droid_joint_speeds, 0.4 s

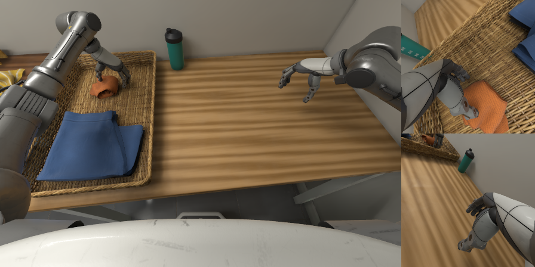R joints 24 70 -21 127 68 -66 15, 567 -325 924, 0 0 -100, 81 58 0, 77, tips 11 4 134, 25 97 136, 6 98 135, -11 98 131. L joints 53 41 -27 62 70 -95 -67, 722 392 828, -3 33 -94, -9 94 34, 82, tips 11 -2 134, 25 -100 136, 6 -100 135, -11 -100 131. Torso joints 677. Base. Head 0 58. Camera 125 0 1361, 53 0 -85, 0 -100 0

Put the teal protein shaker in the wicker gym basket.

[0.00, 0.00, 0.00, 0.00, 0.00, 0.00, 0.00, 0.25, 0.000, 0.000, 0.000, 0.000, 0.000, 0.000, 0.000, 0.000, 0.000, 0.000, 0.000, 0.000, 0.02, 0.07, 0.13, 0.10, 0.13, -0.08, 0.04, 0.01, -0.005, 0.029, -0.001, 0.000, -0.026, -0.001, 0.000, -0.029, 0.000, 0.000, -0.026, 0.000, 0.000, 0.000, 0.000, 0.000, 0.00, 0.00]
